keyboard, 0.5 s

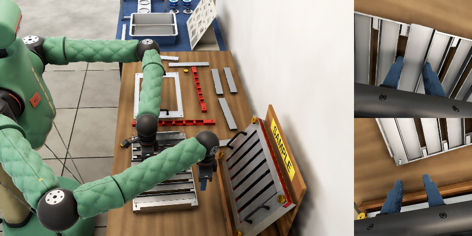R 114 1049 836, 0 100 0, -5 0 100, 36. L -104 1100 979, -4 100 0, -10 0 99, 35. Base. Camera 1154, 1 66 75, 100 -2 0

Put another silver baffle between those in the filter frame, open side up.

L> f5 s2 x8
